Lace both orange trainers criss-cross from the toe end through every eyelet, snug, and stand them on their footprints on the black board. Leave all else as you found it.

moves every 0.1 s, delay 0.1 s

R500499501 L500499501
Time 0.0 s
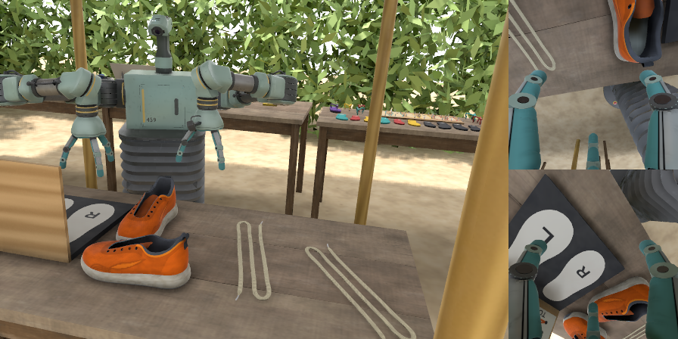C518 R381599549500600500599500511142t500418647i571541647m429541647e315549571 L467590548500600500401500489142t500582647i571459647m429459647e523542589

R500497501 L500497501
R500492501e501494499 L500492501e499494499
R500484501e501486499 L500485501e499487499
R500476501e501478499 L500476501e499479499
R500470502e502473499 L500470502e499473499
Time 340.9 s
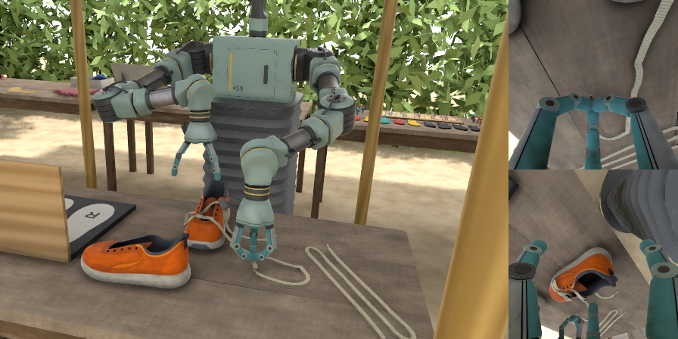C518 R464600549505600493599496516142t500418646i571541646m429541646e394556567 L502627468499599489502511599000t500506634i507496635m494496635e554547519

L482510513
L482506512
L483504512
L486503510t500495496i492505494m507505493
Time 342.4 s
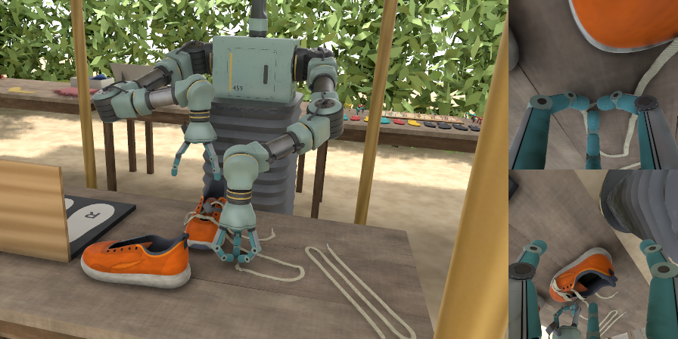C518 R464600549506600493599496516142t500418646i571541646m429541646e394556567 L493631474499599489502511599014t500515632i513493632m487493633e548551521

L517457491
L514467493
hold
hold
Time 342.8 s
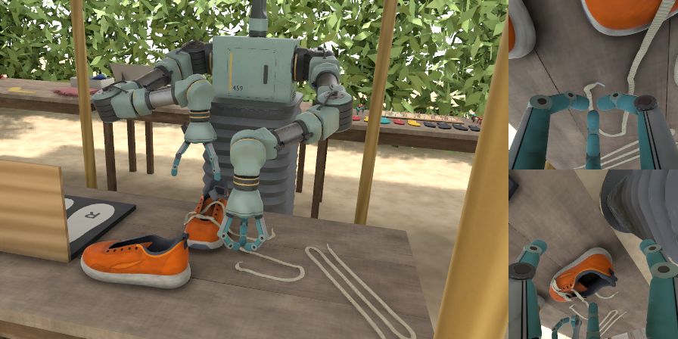C518 R464600549506600493599496516142t500418646i571541646m429541646e394556567 L497621471499599489502511599013t500515633i513493632m487493633e553545519

hold
hold
hold
hold
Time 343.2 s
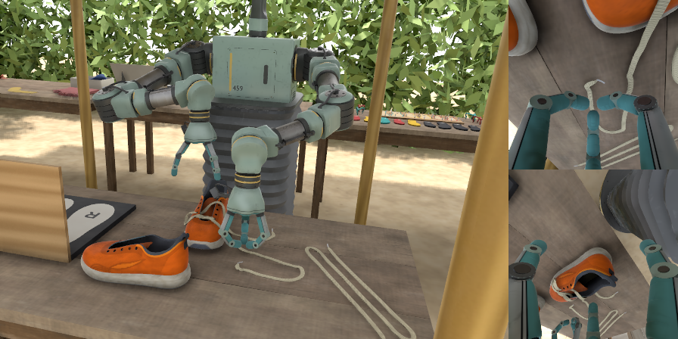C518 R464600549506600493599496516142t500418646i571541646m429541646e394556567 L497620471499599489502511599013t500515633i513493632m487493633e553544519

L502499501
hold
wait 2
L501499502500515499500
L500501503501530497500
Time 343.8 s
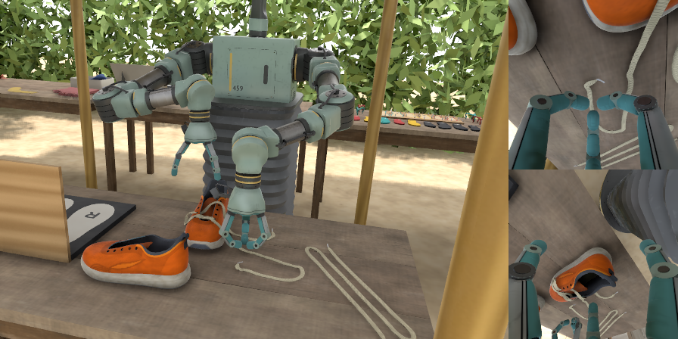C518 R464600549506600493599496516142t500418646i571541646m429541646e394556567 L497620471499599489502511599013t500515633i513493632m487493633e553544519

L500502504501543496500e495504501
L500503504501546495500
L500502504501547496500
L500502504501547496500
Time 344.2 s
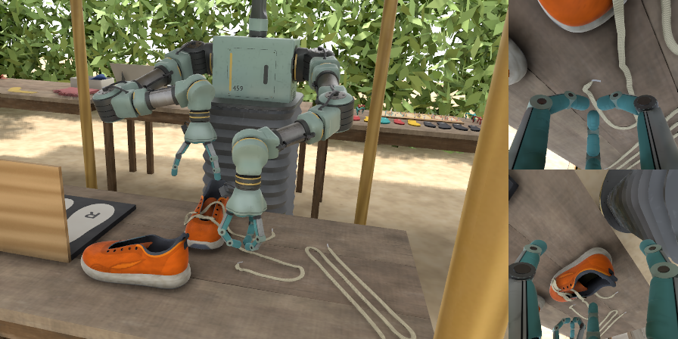C518 R464600549506600493599496516142t500418646i571541646m429541646e394556567 L497621472498600491541509591013t500515633i513493632m487493633e553545519

L500503504501547496500
L500503504501547496500
L501503504501547496500
L500502504501547497500
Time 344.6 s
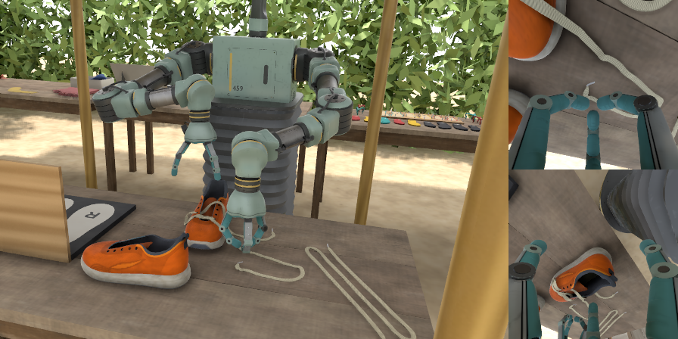C518 R464600549506600493599496516142t500418646i571541646m429541646e394556567 L497623473499600493583505556013t500515633i513493632m487493633e552547520

L500502505501547497500
L500502505501547498500
L500502504501547498500
L501503504501547498500
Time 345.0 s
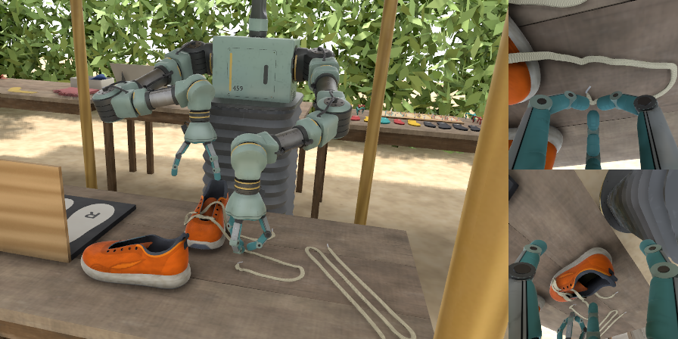C518 R464600549506600493599496516142t500418646i571541646m429541646e394556567 L497624474499600495600501504013t500515633i513493632m487493633e552550520

L500503504501547498500
L501503504501547498500e493503501
L500502504501547498500
L500502504501547499500
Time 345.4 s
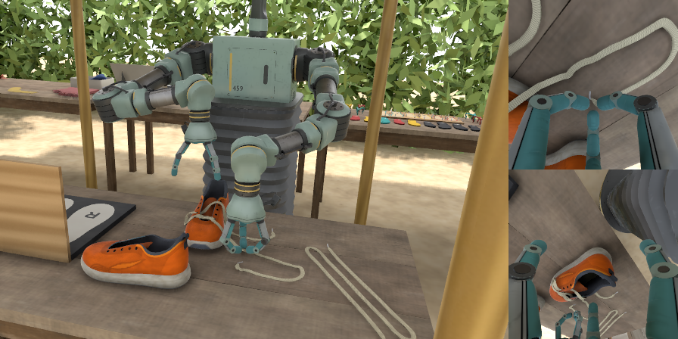C518 R464600549506600493599496516142t500418646i571541646m429541646e394556567 L497626475499600497587499451013t500515633i513493632m487493633e551552521

L500502504501548499500
L500502504501547499500
L500502504501547499500
L500503504501545499500
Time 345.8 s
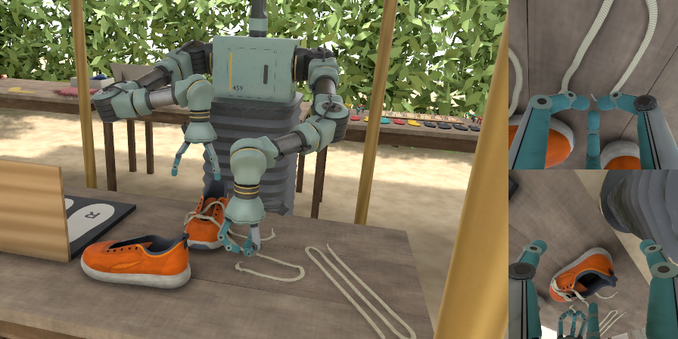C518 R464600549506600493599496516142t500418646i571541646m429541646e394556567 L497627476499600499549499413013t500515633i513493632m487493633e550553521

L500501503501532500500
hold
hold
L501499502500501500500
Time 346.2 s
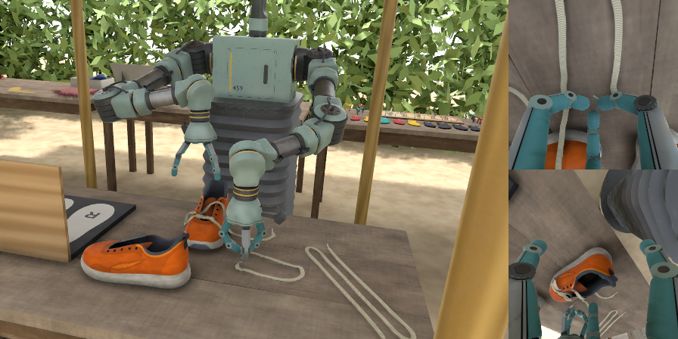C518 R464600549506600493599496516142t500418646i571541646m429541646e394556567 L497628476500600500510500400013t500515633i513493632m487493633e550555522

hold
hold
L501505500
L501510500
L501513500
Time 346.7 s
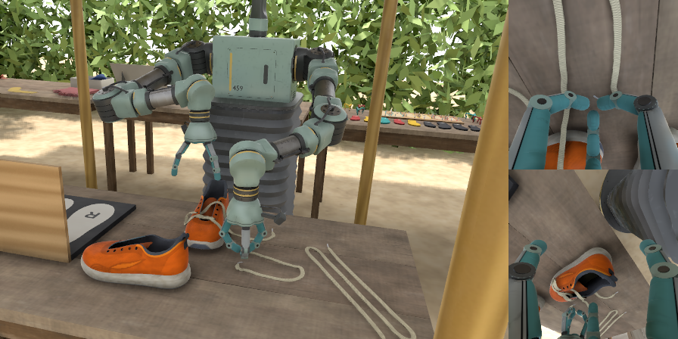C518 R464600549506600493599496516142t500418646i571541646m429541646e394556567 L497628476500600500509500400013t500515633i513493632m487493633e549555522

L501511501
L500508501
L500507502
hold
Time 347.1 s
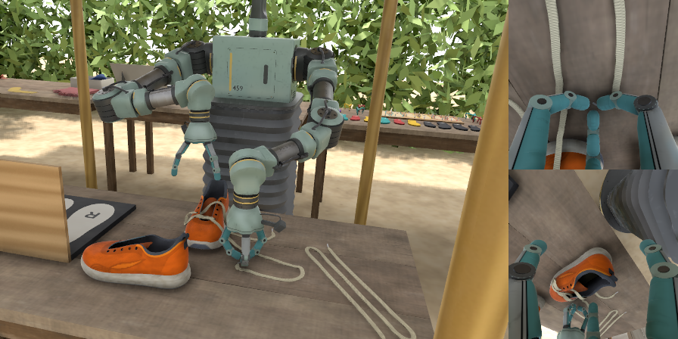C518 R464600549506600493599496516142t500418646i571541646m429541646e394556567 L497633476500600501509501400013t500515633i513493632m487493633e548557523

hold
L501499501
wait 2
Lt500496500i497502500m504502500
Lt500495500i496502500
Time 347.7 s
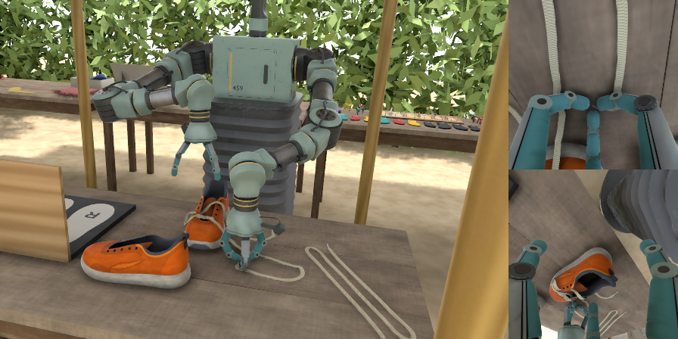C518 R464600549506600493599496516142t500418646i571541646m429541646e394556567 L497634476500600500509500400013t500515633i513493632m487493633e547558523

Lt500495500i496502500m504503500
Lt500495500i496502500m504503500
Lt500495500i496502500m504503500
Lt500495500i496502500m505502500
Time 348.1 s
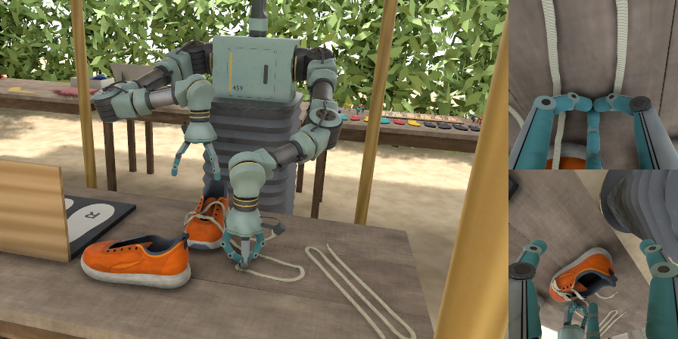C518 R464600549506600493599496516142t500418646i571541646m429541646e394556567 L497634476500600500509500400003t500509633i509495633m492495633e547558523

L501499502t500495500i495503500m505503500
L501500502t500494499i495503499m506503499
Lt500498498i494504498m502501498
Lt500498498i493504498
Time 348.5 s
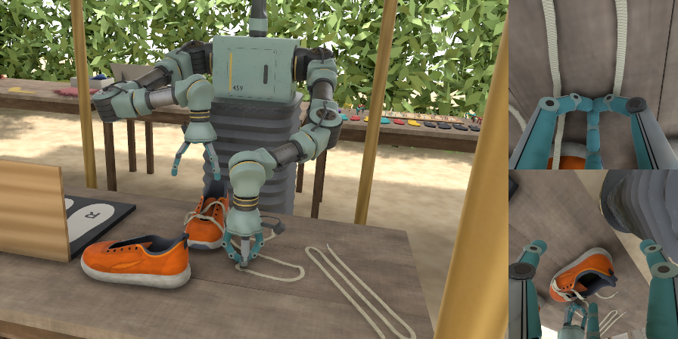C518 R464600549506600493599496516142t500418646i571541646m429541646e394556567 L497634476500600500509500400000t500506635i507496635m493496635e547558523

Lt500495496i495504495m506504495
Lt500493495i493505493m509505493
Lt500492495m510505493
hold
R499500498500498500500 L501499502i493505494
R491506485497488497500 L501490502499501499500
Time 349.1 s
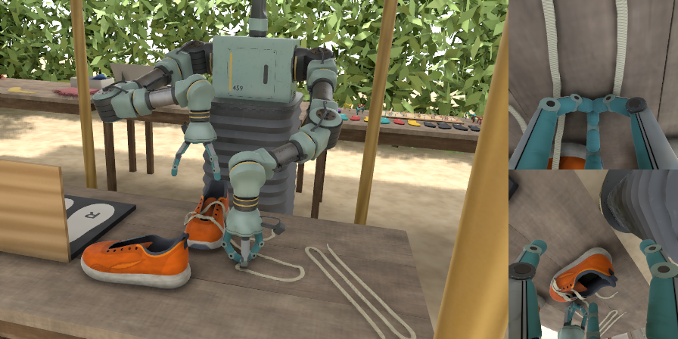C518 R464600549506600493599496516142t500418646i571541646m429541646e394556567 L497634476500600500509500400000t500506634i506496634m493496634e547558523

R481515471495478495500e490540532 L501479502499501497500
R480527472495479495500e494552539 L500468501498502496500
R486537484e503550534 L500463502498502495500
R495539496e508541526 L505462501498502495500
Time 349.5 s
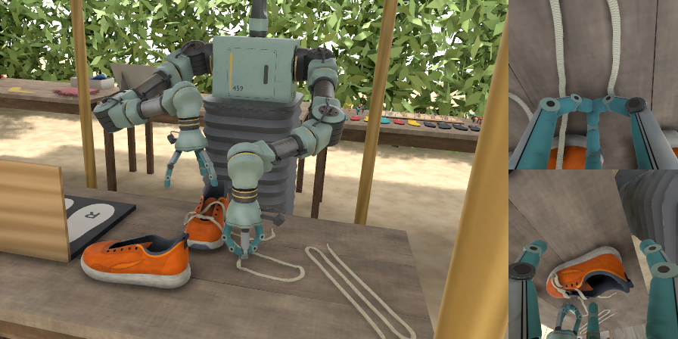C518 R459606541512599491593492535142t500418646i571541646m429541646e392565575 L497628476503600499507499400000t500505634i505495634m493495635e548555522

R500536501499499500500e509533521 L513461499498502495500
R502532501e510528518 L523459496498502496500
R501530501e509525517 L530457493498502496500
R501524501e508519513 L536456492498502495500
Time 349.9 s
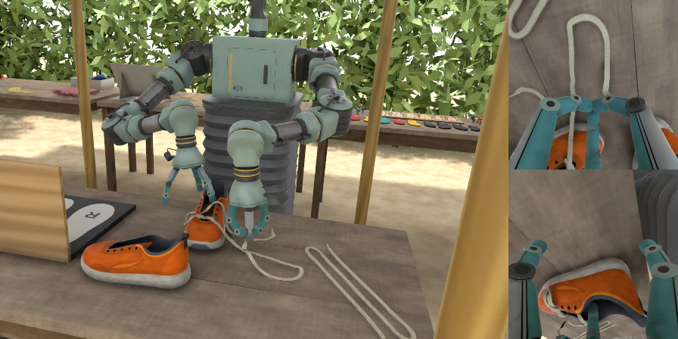C518 R458619540513599491592492538142t500418646i571541646m429541646e394578583 L502615475508600496505495400000t500505634i505495634m493495635e552548520

R500516501m499500500e506512509 L538456492499502495500
R500507501 L538455492499503495500
R501503501 L538455491499502495500
L538456492498502495500
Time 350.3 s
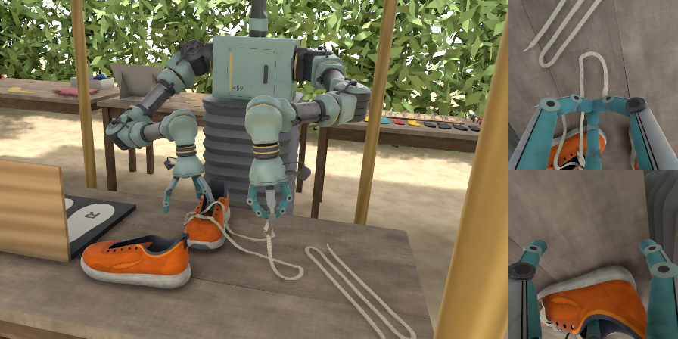C518 R458624540513599490592492538142t500418646i571541646m429541646e396583587 L514600471513599493502493400000t500505634i505495634m493495635e562539518

R501501500 L539456492498502495500
R500501500 L539456492498502495500
R500501501 L538456491498502495500
R500501501 L537456492499502495500
